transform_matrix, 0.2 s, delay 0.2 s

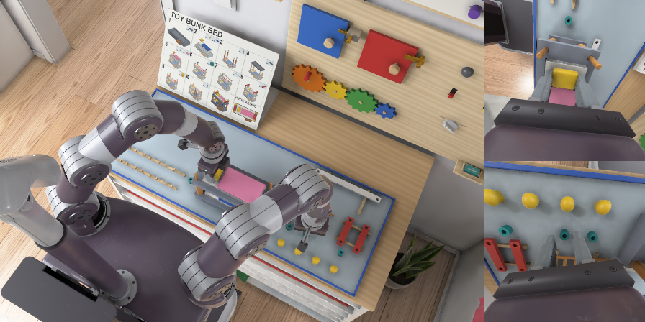R 372 -344 748, 0 0 -100, -27 96 0, 34. L 372 -21 877, 0 -1 -100, 100 0 0, 45. Base. Camera -105 -379 2188, 38 21 -90, 47 -88 -1
right matrix: -0.964 -0.265 -0.001 0.372 -0.265 0.964 0.004 -0.344 0.000 0.004 -1.000 0.748; gripper: 0.034
left matrix: -0.003 1.000 -0.001 0.372 1.000 0.003 -0.005 -0.021 -0.005 -0.001 -1.000 0.877; gripper: 0.045
base: 0.000 0.000 0.000

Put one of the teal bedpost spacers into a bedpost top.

right matrix: -0.972 -0.235 -0.002 0.372 -0.235 0.972 0.004 -0.343 0.001 0.004 -1.000 0.748
left matrix: -0.003 1.000 -0.001 0.371 1.000 0.003 -0.005 -0.021 -0.005 -0.001 -1.000 0.884; gripper: 0.056
